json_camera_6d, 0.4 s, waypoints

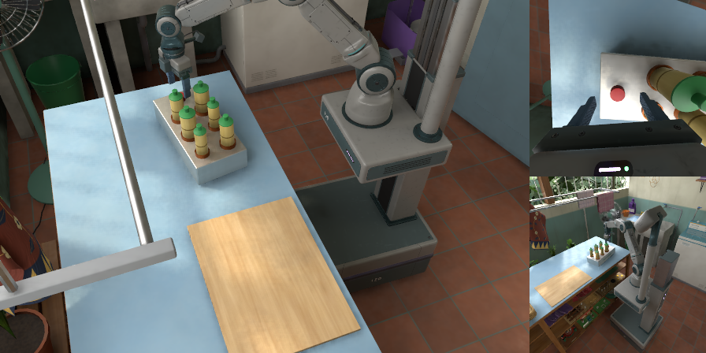R -264 -278 1570, 0 68 73, 63 57 -53, 80. Base. Camera 1896, 0 -67 -74
{"arm": {"position": [-0.264, -0.278, 1.570], "rotation": [0.779, -0.461, 0.425, 0.627, 0.570, -0.531], "gripper": 0.080}, "base": [0.000, 0.000, 0.000]}

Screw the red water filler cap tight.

{"arm": {"position": [-0.237, -0.364, 1.529], "rotation": [0.779, -0.462, 0.424, 0.627, 0.569, -0.532], "gripper": 0.080}, "base": [0.000, 0.000, 0.000]}
